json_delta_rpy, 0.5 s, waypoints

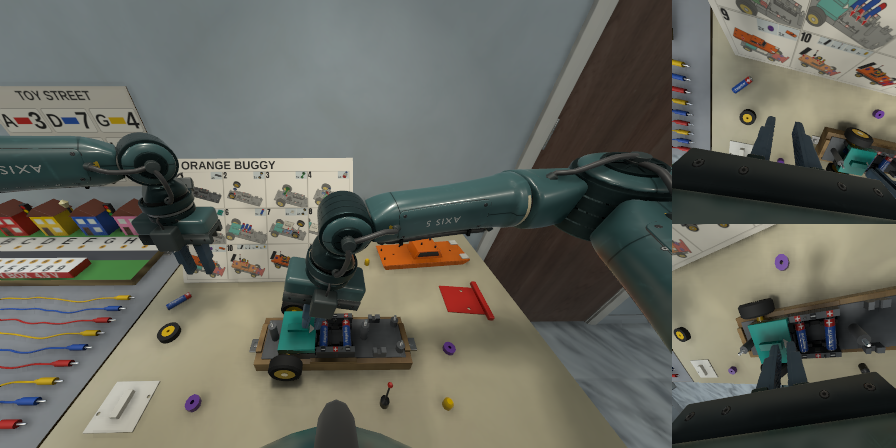R 338 41 88, 0 24 -97, 2 -97 -24, 10. L 421 260 130, 0 0 -100, 3 -100 0, 25. Base. Head 0 35. Camera 118 0 442, 82 0 -57, 0 -100 0

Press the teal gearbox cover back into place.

{"right": {"position": {"x": -1.5, "y": 29.0, "z": -7.5}, "rotation": {"roll": -14.0, "pitch": -0.3, "yaw": -0.5}, "grip": 0.00}, "left": {"position": {"x": -0.1, "y": 0.1, "z": 0.0}, "rotation": {"roll": -0.1, "pitch": 0.0, "yaw": 0.0}}, "base": {"forward": -0.2, "left": -0.1, "turn_left": 0.0}, "head": {"pan": 0.2, "tilt": 0.0}}
